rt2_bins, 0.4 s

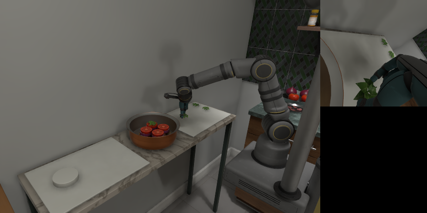R 466 109 106, 1 -1 -100, 43 -90 1, 23, tips 13 14 104, 13 63 105, 5 37 58. Base. Camera -152 936 586, 63 -67 -40, -72 -69 2

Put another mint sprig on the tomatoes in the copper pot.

0 153 185 132 127 129 162 231 128 128 128 128 128 128 128 128 128 128 128 128
